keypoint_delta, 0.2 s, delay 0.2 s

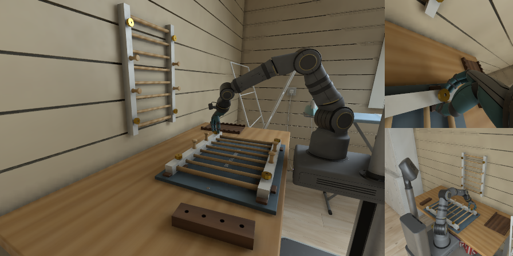R 123 246 926, 4 99 -13, -25 14 96, 36, tips 13 15 104, 20 63 105, 6 64 106. Base. Camera 309, 0 24 97, 100 0 0

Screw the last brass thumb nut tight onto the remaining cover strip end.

R491503495544502539487500489t500500500i500500500m500500500 B500500500
